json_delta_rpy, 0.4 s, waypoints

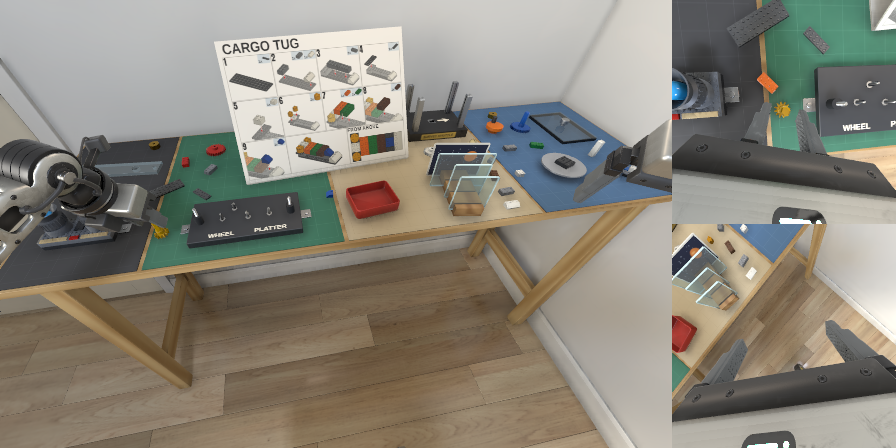R 344 -406 1008, 36 -22 -91, -53 -85 0, 110. L 540 309 850, 42 -8 -90, -19 -98 0, 36. Base. Camera 119 -8 1263, 67 -7 -74, -10 -100 0

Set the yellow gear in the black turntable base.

{"right": {"position": {"x": 0.0, "y": 0.0, "z": -0.1}}, "left": {"position": {"x": 0.2, "y": 0.6, "z": -9.3}, "rotation": {"roll": -0.1, "pitch": 0.0, "yaw": 0.1}}}
